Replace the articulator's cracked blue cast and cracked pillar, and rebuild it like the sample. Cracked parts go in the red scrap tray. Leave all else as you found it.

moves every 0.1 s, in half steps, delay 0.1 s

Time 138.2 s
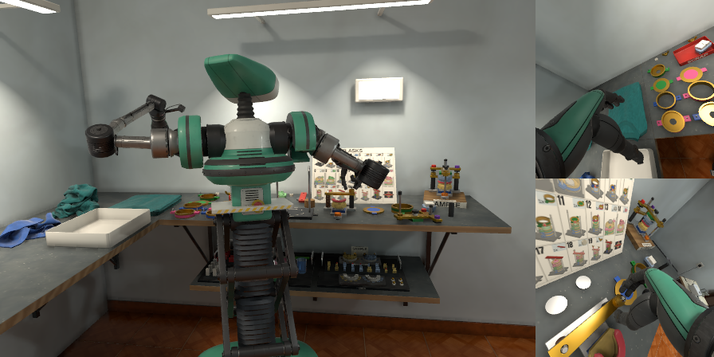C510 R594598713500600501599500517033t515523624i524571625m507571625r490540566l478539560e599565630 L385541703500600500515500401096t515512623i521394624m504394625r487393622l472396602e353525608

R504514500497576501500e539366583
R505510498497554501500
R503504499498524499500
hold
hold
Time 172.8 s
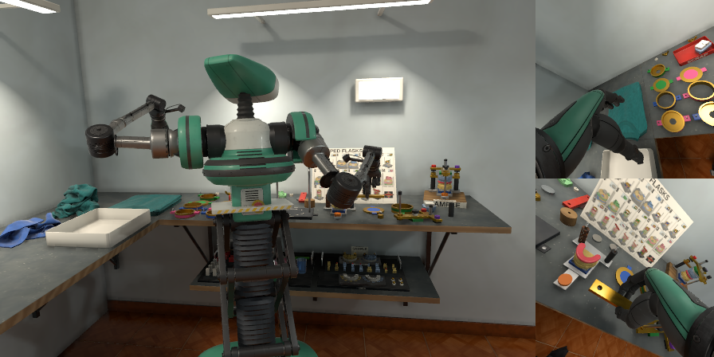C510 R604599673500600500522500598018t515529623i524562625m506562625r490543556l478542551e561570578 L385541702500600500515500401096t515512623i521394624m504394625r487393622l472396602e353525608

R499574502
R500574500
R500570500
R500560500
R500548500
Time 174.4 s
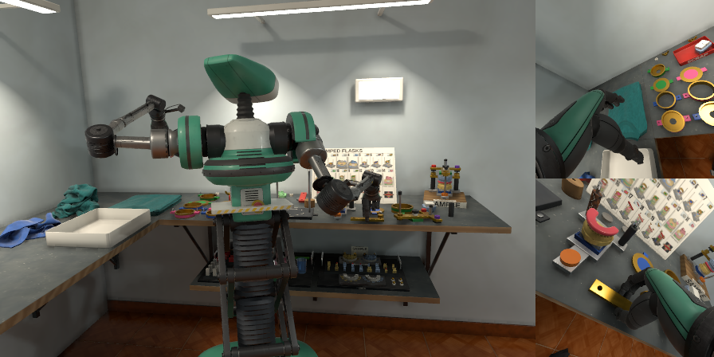C510 R604623673500600500522500598021t515527623i524562625m506563625r490543556l478542551e554576580 L385541702500600500515500401096t515512623i521394624m504394625r487393622l472396602e353525608

R500498500t500493500i500509500m500509500r500499502l500499501
R500486500t500486500i500516500m500516500r500498504l501498503
R500466500t500481501i500521500m500520500r500499503l501498506
R498448499t500482501i500518500m500518500r500499506l500499503
R498434499t500484500i500516500m500516500
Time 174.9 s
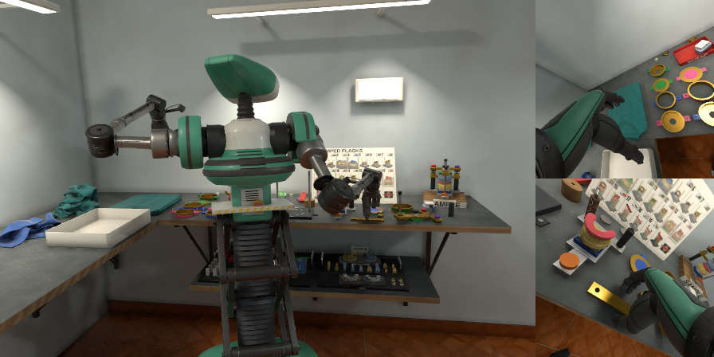C510 R604619673500600500522500598055t515511624i524581625m506581625r490541559l479540555e554575579 L385541703500600500515500401096t515512623i521394624m504394625r487393622l472396602e353525608

R499428502500498500500t500491500r500500504l500500502
R495428507500492500500m500506500r500500502
R489434517499484502500r500500502
R474446537499466502500l500500502
R459456559500448500500e563516547
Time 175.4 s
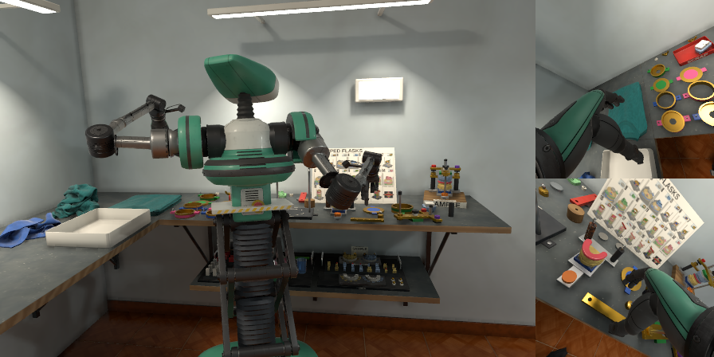C510 R602602675500600500514500599079t515499624i524594625m506594625r490541565l478540557e561571579 L385541702500600500515500401096t515512623i521394624m504394625r487393622l472396602e353525608

R441466580500428500500r500499501e581520570
R431474595500414500500l501500501e602506589
R425482603500406500500
R424486605502404501500l501499501
R423490603502406501500
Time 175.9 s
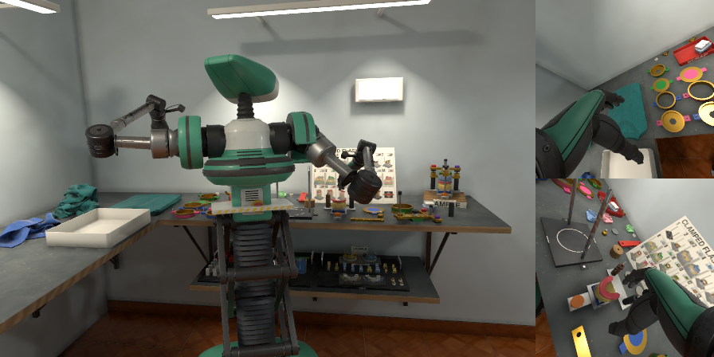C510 R586595697500600499448501585080t515499624i524594625m506594625r490540566l479540559e583572597 L385541702500600500515500401096t515512623i521394624m504394625r487393622l472396602e353525608

R425496599501410503500
R437506584499424502500
R453512567502440501500
R470516542502464501500
R485514520502482501500
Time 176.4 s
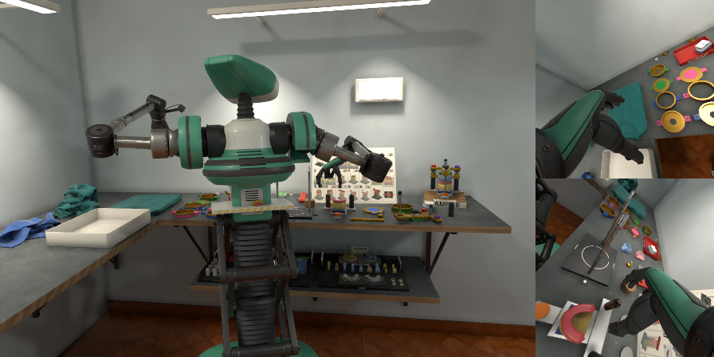C510 R570596717500600499406501534080t515499624i524594625m506594625r490540566l479539560e601560629 L385541703500600500515500401096t515512623i521394624m504394625r487393622l472396602e353525608

R495510507
hold
R500500500502500501500
R500500500
hold
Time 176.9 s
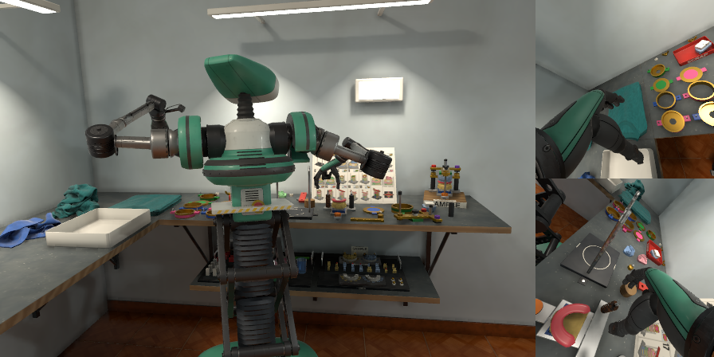C510 R569597719500600500405500530080t515499624i524594625m506594625r490540566l479539560e602558633 L385541702500600500515500401096t515512623i521394624m504394625r487393622l472396602e353525608

hold
Re488528504
Re475552507
R500500500e468564510
Re464560513
Re461560516
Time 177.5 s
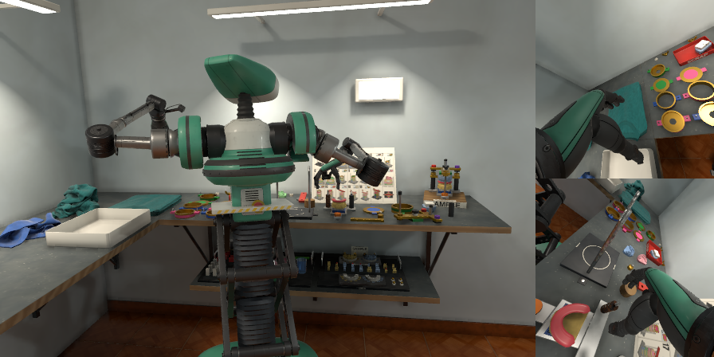C510 R569597719500600500405500530080t515499624i524594625m506594625r490540566l479539560e598566634 L385541702500600500515500401096t515512623i521394624m504394625r487393622l472396602e353525608

Re471542514
hold
hold
hold
R503518499t500505500i500493500m500495500
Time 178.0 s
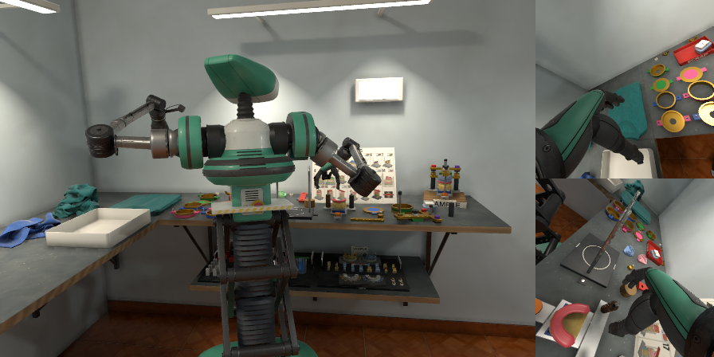C510 R568597719500600500405500530080t515499624i524594625m506594625r490540566l479539560e593575637 L385541702500600500515500401096t515512623i521394624m504394625r487393622l472396602e353525608

R503540499t500511500i500488500m500490500
R503560499t500513500i500486500m500488500
R502564501t500512500i500487500m500488500
R502554501t500511500i500487500m500488500
R500536500t500510500i500488500m500488500
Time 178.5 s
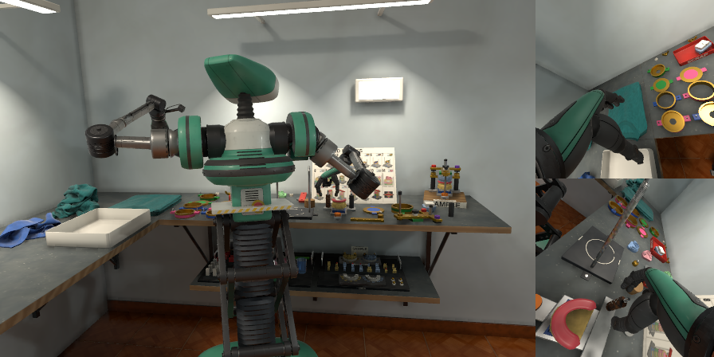C510 R569608719500600500405500530054t515512624i524579625m506582625r490540566l479539560e591577635 L385541702500600500515500401096t515512623i521394624m504394625r487393622l472396602e353525608

R500518500t500509500i500489500m500488500
Rt500509500i500489500m500488500
Rt500510500i500496500m500490500
Rt500510500i500496500m500495500
Rt500499500i499500500m500500499
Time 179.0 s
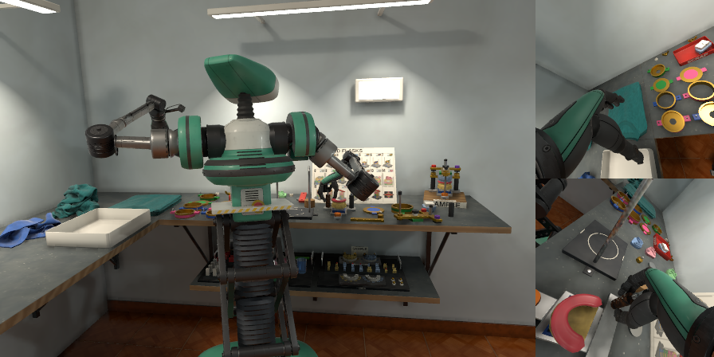C510 R569613719500600500405500530022t515526624i524563625m506564625r490540566l479539560e590578634 L385541702500600500515500401096t515512623i521394624m504394625r487393622l472396602e353525608

Rt500501499i499497500m500498499r500500499l500500499
Rt501505498i499496499m500496498r500500497l500500497
Rt501510497i499494498m500494498l501500497
Rt501509497r500500497
Rt500510497i499492498m500492498r500500497l501501497
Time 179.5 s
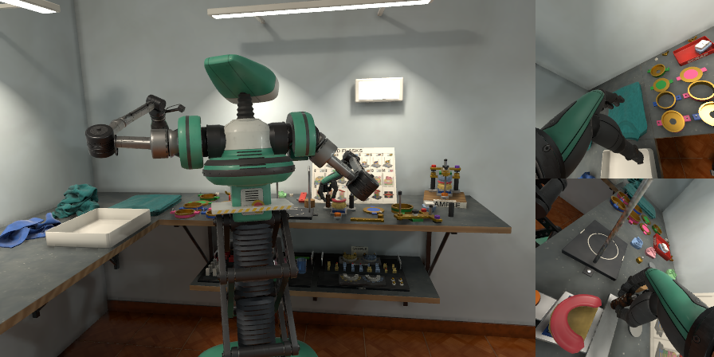C510 R569613719500600500405500530015t516532623i523561625m506562625r490540564l479539557e590578634 L385541702500600500515500401096t515512623i521394624m504394625r487393622l472396602e353525608

hold
R501494498t500509498r500500497
R503484499m499493497r500500497l500500498
R503468499i499494498l500500498
R502448501r500501497l500500498
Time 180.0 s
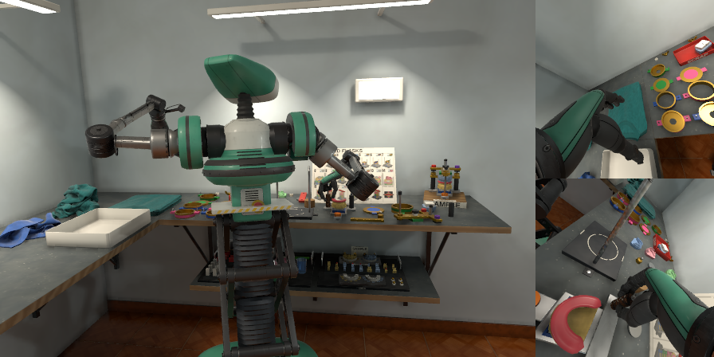C510 R569612719500600500405500530013t515532623i523559625m507562625r490540560l479540554e590578634 L385541703500600500515500401096t515512623i521394624m504394625r487393622l472396602e353525608

R502434501
R501424498
R501422498t502510497r499501499l500501499
R498420499
R488426502500490500500
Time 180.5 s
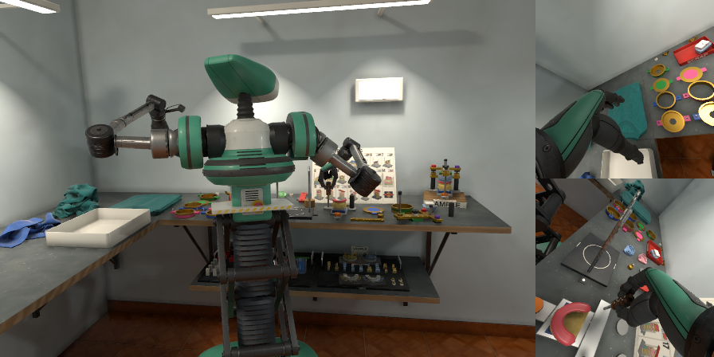C510 R569596719500600500405500530013t515531624i523559625m506561625r490541557l479540552e593574637 L385541703500600500515500401096t515512623i521394624m504394625r487393622l472396602e353525608

R469434507500474500500t501510497r500502499l500501499e527452539
R448448511500456500500e531438552
R429466514498442499500t500509497i500495498m500495498e525434566
R421480517499434502500t500510497m500494498e510444580
R424482521499434502500e495456586
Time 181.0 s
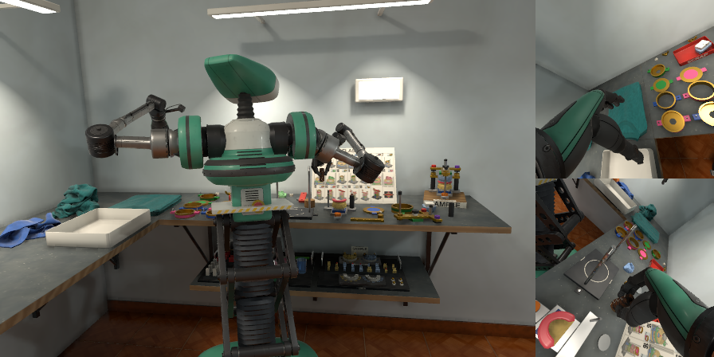C510 R560581721501600500400501503013t516531624i523559625m506561625r490543556l478542551e599562648 L385541702500600500515500401096t515512623i521394624m504394625r487393622l472396602e353525608

R434480523499438502500t501512497i499494499m500493498
R437478526502440501500
R444474531501444503500
R457460543502450501500e452476591
R469450550500456500500e471428581
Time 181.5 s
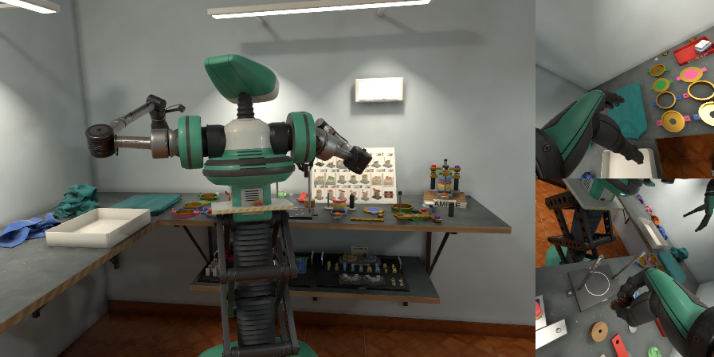C510 R543576726500600500413500451013t515531624i524558625m507561625r490543556l478542551e590559672 L385541702499600500515500401096t515512623i521394624m504394625r487393622l472396602e353525608

R479446552500462500500e481398568
R485446552502468501500e478392558
R491444553502470501500e471388551
R495448550502474501500e465390542
R498456542500480500500e463402532
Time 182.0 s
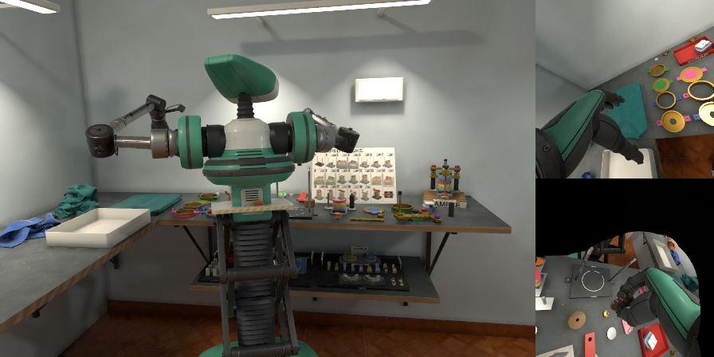C510 R537563739500600499433499425013t515531624i524558625m507561625r490543556l478542551e583536689 L385541702500600500515500401096t515512623i521394624m504394625r487393622l472396602e353525608

R500470530500486500500e467428521
R500484515e483462510 Le500502500
R500494504503498499500
hold
Rt502513497m499492497
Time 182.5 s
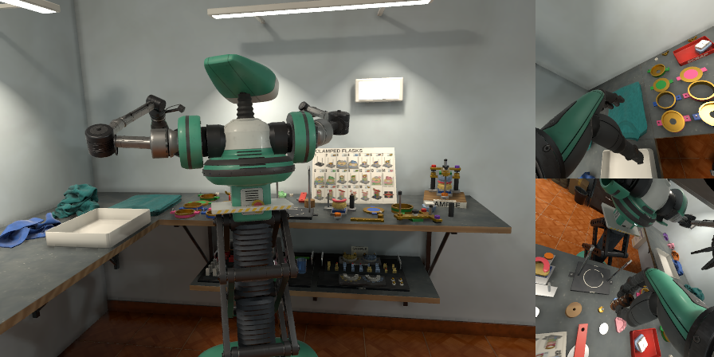C510 R537557746500600499442499419013t515531624i524558625m507561625r490543556l478542551e577521693 L385542702500600500515500401096t515512623i521394624m504394625r487393622l472396602e353525608

hold
R490506504500508500500
R476514512500520500500t502510497m500494497
R453528526500540500500t501508498i499496499m500495498
R429540540500558500500t500505498i499497499m500496498
